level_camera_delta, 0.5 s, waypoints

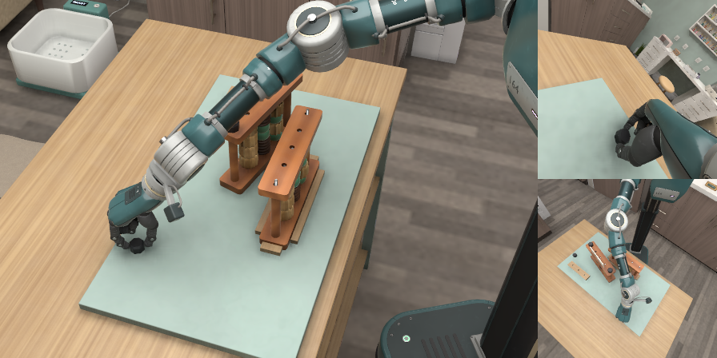R -253 1029 824, 0 100 0, -99 0 -14, 15, tips 16 25 125, 15 66 126, 6 43 75, -10 40 66, -21 39 60. Base. Camera 1064, 0 72 69, 100 0 0

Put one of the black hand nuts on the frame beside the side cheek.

R500501501500500500485t501510497i502488497m500500497r500500497l501500497 B500500500
